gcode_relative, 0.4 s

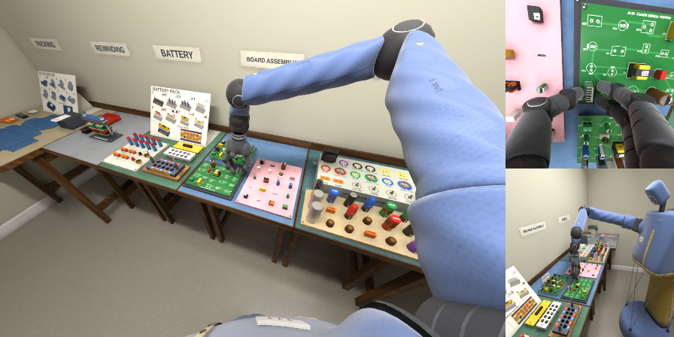R 732 -15 870, 2 8 -100, 44 89 8, 21, tips 0 -22 176, 15 21 178, -15 21 178. Base. Head -7 43. Camera 139 -14 1424, 72 -9 -69, -12 -99 0

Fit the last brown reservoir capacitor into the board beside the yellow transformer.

G91 G1 X0.0 Y-0.8 Z2.6 A0.0 B0.0 C0.0 S25.0
